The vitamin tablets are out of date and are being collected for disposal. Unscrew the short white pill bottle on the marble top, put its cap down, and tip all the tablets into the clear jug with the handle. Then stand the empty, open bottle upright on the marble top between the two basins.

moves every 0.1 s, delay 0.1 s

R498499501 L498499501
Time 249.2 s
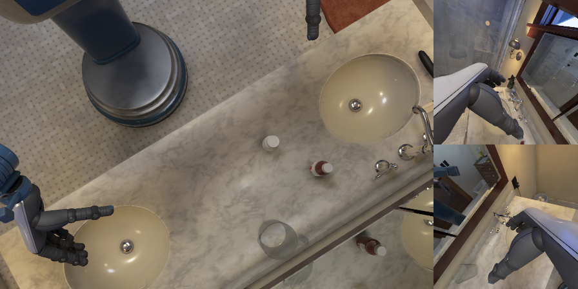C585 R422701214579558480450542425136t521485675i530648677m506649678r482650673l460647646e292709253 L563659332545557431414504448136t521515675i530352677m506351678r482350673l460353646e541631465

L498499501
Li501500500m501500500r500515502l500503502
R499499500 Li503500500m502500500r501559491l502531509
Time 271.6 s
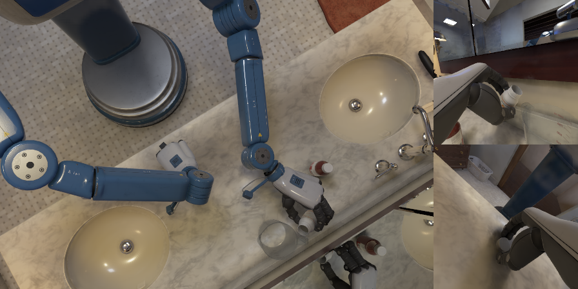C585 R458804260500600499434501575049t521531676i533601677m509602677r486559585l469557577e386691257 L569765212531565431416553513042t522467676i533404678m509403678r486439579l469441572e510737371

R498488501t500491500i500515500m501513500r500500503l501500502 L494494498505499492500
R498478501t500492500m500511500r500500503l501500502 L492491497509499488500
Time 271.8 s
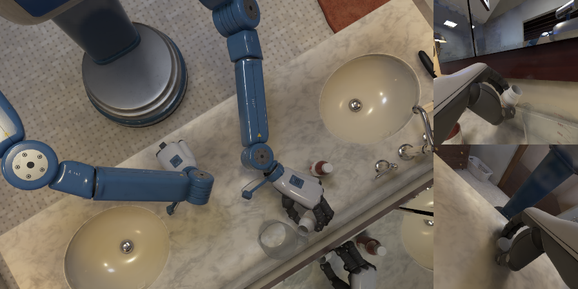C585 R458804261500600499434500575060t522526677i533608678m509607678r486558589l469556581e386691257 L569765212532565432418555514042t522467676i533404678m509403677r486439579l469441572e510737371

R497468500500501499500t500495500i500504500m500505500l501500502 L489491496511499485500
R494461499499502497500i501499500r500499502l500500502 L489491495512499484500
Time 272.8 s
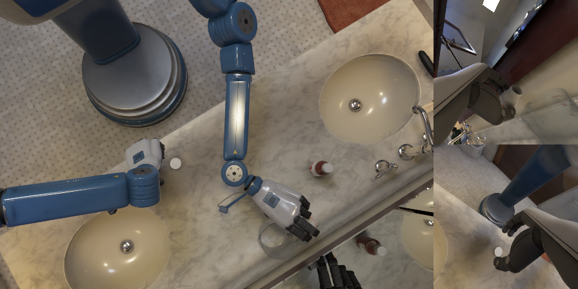C585 R443768255521596481455527585077t521517677i534615678m509616678r486557594l470555585e345663238 L562759208569558458456581539042t522467676i533404678m509403677r486439579l469441572e507732360

R479477496496508492500 L492497496511500484500
R485485497497505495500 L492499496511501484500
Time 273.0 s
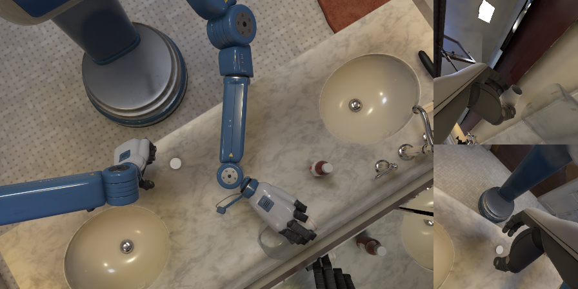C585 R438762253527593474464534587077t521517677i534615678m509616678r486557594l470555585e334657237 L561758207576553462465582545042t522467676i533404678m509403677r486439579l469441572e506731357

R492492499498502497500 L494499497510501485500
R498496500500501499500 L495500497510500485500
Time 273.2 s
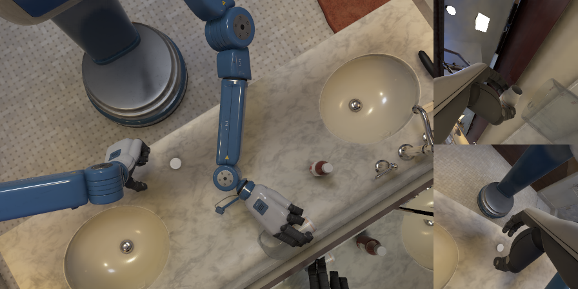C585 R434759252530591471469538587077t521517677i534615678m509616678r486557594l470555585e327655237 L559758206582547466475582552042t522467676i533404678m509403677r486439579l469441572e505730355

R500498501 L496502499509500487500
L496501500508500489500
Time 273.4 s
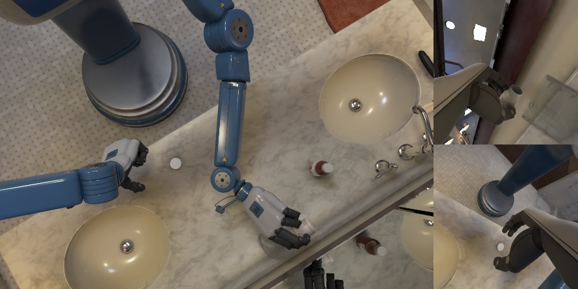C585 R434758252531590470470539587077t521517677i534615678m509616678r486557594l470555585e325655237 L559758206586540469484580558042t522467676i533404678m509403677r486439579l469441572e504730353

L497500500506500491500
L496498499505501492500
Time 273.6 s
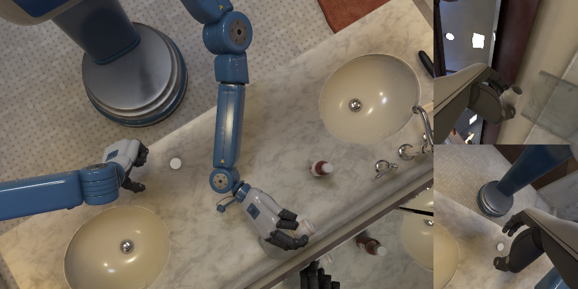C585 R434758252531591471470538587077t521517677i534615678m509616678r486557594l470555585e325655237 L558758205590534471491577563042t522467676i533404678m509403677r486439579l469441572e503729352

L496498500505501493500
L497499500506500493500
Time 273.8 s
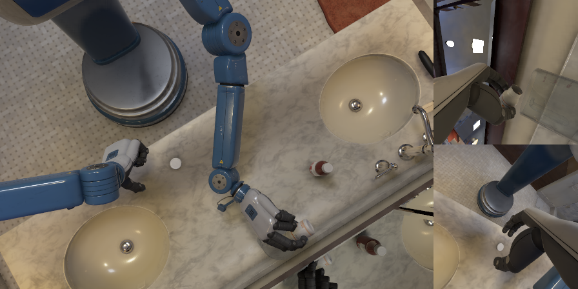C585 R434758252531591471470538587077t521517677i534615678m509616678r486557594l470555585e325655237 L558758205591529472496575565042t522467676i533404678m509403677r486439579l469441572e502729351

L497499500506500492500
L497498499505500492500
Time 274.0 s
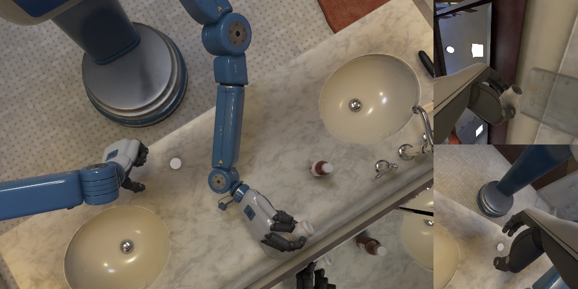C585 R434758252531591471470538587077t521517677i534615678m509616678r486557594l470555585e325655237 L557758205593526473499573569042t522467676i533404678m509403677r486439579l469441572e502729351

L497497500505500492500
L497497500505500492500
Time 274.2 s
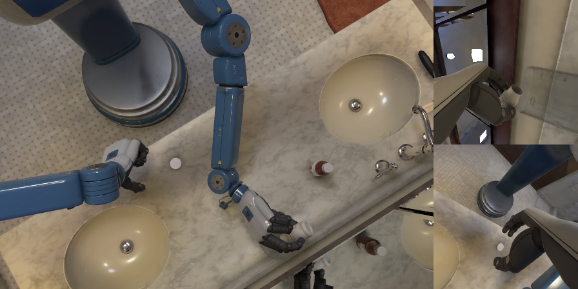C585 R434758252530591471470538587077t521517677i534615678m509616678r486557594l470555585e325655237 L557758204594521474504570571042t522467676i533404678m509403677r486439579l469441572e502729350

L496498500505500493500
L496498499506500493500
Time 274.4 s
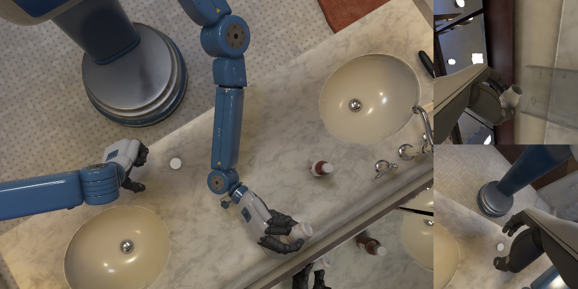C585 R434758252530591471470538587077t521517677i534615678m509616678r486557594l470555585e325655237 L556757204595516475508567574042t522467676i533404678m509403677r486439579l469441572e501728350

L496497499506500492500
L497498500505500492500
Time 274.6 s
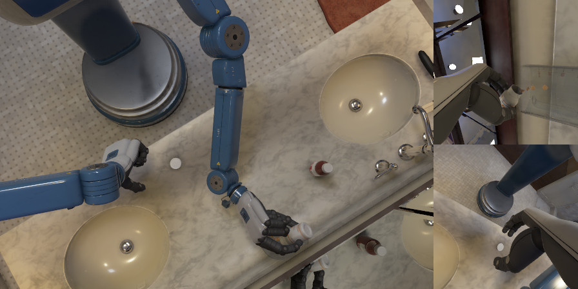C585 R434758252530591471470538587077t521517677i534615678m509616678r486557594l470555585e325655237 L555757203596512476511563577042t522467676i533404678m509403677r486439579l469441572e501728349

L497498500505501492500
L496497499505501492500e495494490
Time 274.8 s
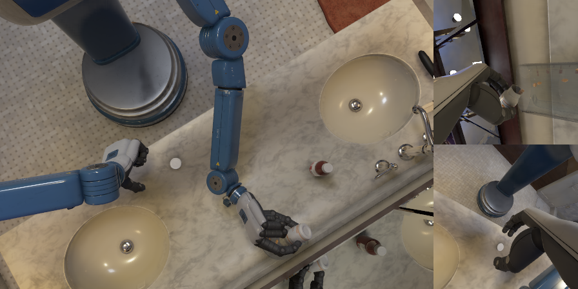C585 R434758252530591471470538587077t521517677i534615678m509616678r486557594l470555585e325655237 L555757203597507476515560579042t522467676i533404678m509403677r486439579l469441572e500728348

L496497499506500492500e495494489
L496497499506500492500
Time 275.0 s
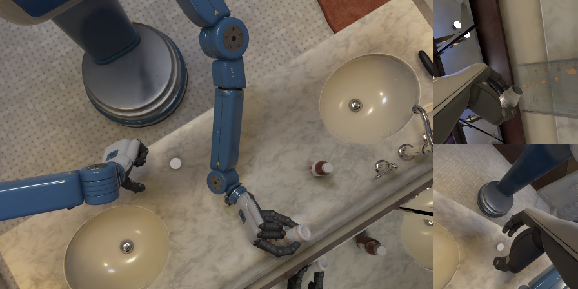C585 R434758252530591471470538587077t521517677i534615678m509616678r486557594l470555585e325655237 L554756203597503476519555581042t522467676i533404678m509403677r486439579l469441572e501727348

L496498499506500492500
L495497499506500491500
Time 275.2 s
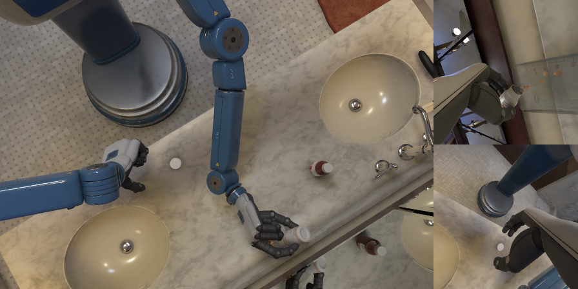C585 R434758252530591471470538587077t521517677i534615678m509616678r486557594l470555585e325655237 L554756202597498476522551583042t522467676i533404678m509403677r486439579l469441572e500726347

L495497499507500490500
L495498499508500489500
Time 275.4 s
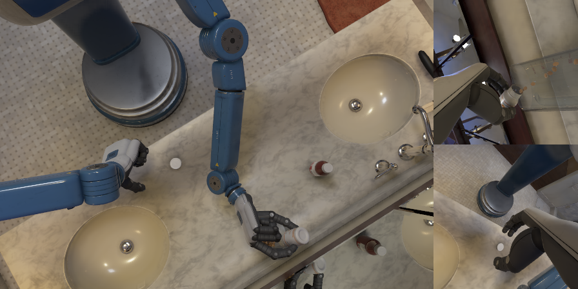C585 R434758252530591471470538587077t521517677i534615678m509616678r486557594l470555585e325655237 L553755201597492476525546585042t522467676i533404678m509403677r486439579l469441572e500726346

L495499499508500489500
L494499498507500490500
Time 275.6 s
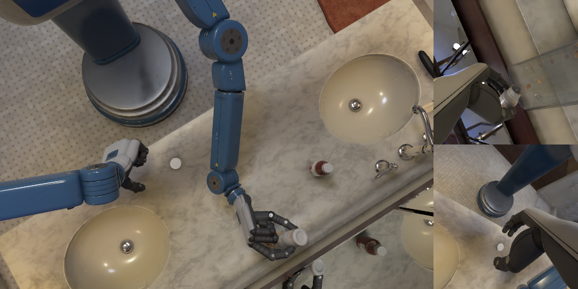C585 R434758252530591471470538587077t521517677i534615678m509616678r486557594l470555585e325655237 L552755201596486476528539588042t522467676i533404678m509403677r486439579l469441572e500726346

L496499499506500492500
hold
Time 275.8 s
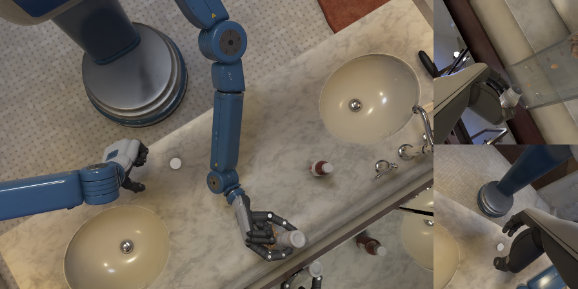C585 R434758252530591471470538587077t521517677i534615678m509616678r486557594l470555585e325655237 L550755200595480475531532590042t522467676i533404678m509403677r486439579l469441572e499725345

hold
hold
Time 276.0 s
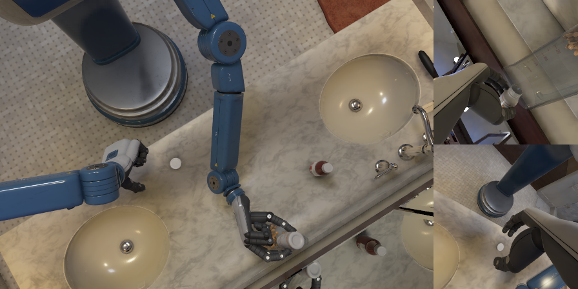C585 R434758252530591471470538587077t521517677i534615678m509616678r486557594l470555585e325655237 L550755200594477474532528591042t522467676i533404678m509403677r486439579l469441572e499725345

hold
hold
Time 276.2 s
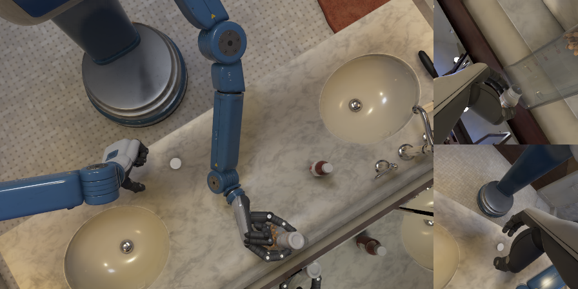C585 R434758252530591471470538587077t521517677i534615678m509616678r486557594l470555585e325655237 L550755200594477474532528591042t522467676i533404678m509403677r486439579l469441572e499725345

hold
hold
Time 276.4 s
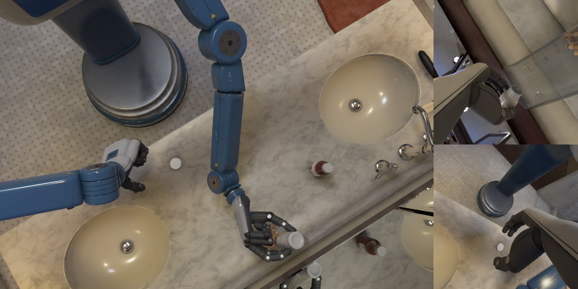C585 R434758252530591471470538587077t521517677i534615678m509616678r486557594l470555585e325655237 L550755200594477474532528591042t522467676i533404678m509403677r486439579l469441572e499725345

R500499502 L501497503
R501499502 L501497504
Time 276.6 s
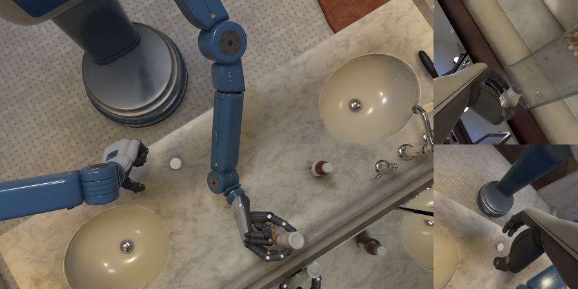C585 R434758252530591471470538587077t521517677i534615678m509616678r486557594l470555585e325655237 L550755200594477474532528591042t522467676i533404678m509403677r486439579l469441572e499725345

L501498503500500499500
hold
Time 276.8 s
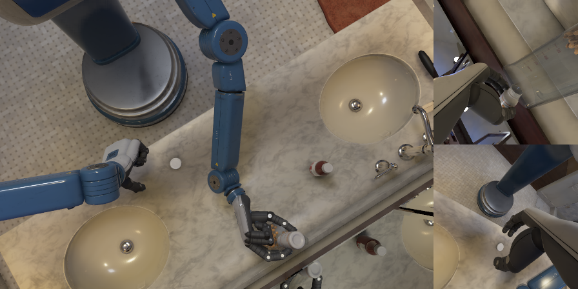C585 R434758252530591471470538587077t521517677i534615678m509616678r486557594l470555585e325655237 L550755200594477474532528591042t522467676i533404678m509403677r486439579l469441572e500725345

L499498502
hold
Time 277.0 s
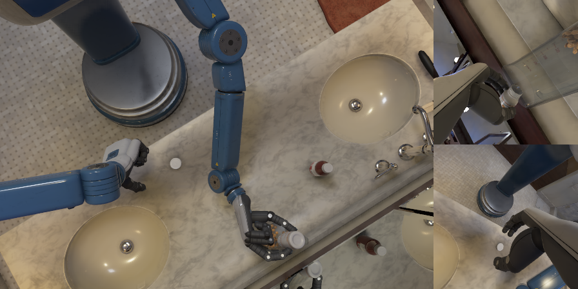C585 R434758252530591471470538587077t521517677i534615678m509616678r486557594l470555585e326655237 L550755200594477474532528591042t522467676i533404678m509403677r486439579l469441572e499725345

L500498503498500502500
L502498503496500505500
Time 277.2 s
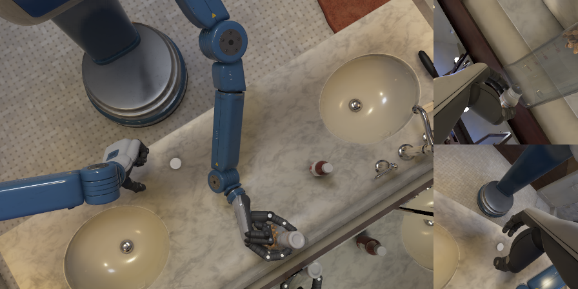C585 R434758252530591471470538587077t521517677i534615678m509616678r486557594l470555585e326655237 L550755200594477474532528591042t522467676i533404678m509403677r486439579l469441572e500725345

L504498504494500509500
L505497505491500513500
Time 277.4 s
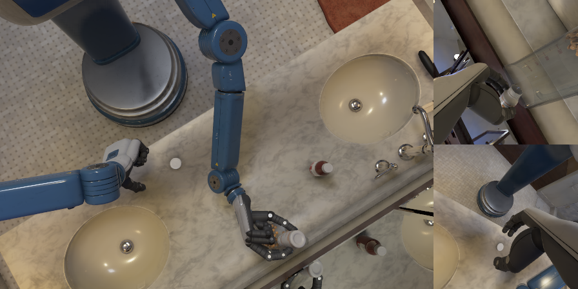C585 R434758252530591471470538587077t521517677i534615678m509616678r486557594l470555585e326655237 L551755200595480475531532590042t522467676i533404678m509403677r486439579l469441572e500726345

L507498507489500516500
L506498507488500516500
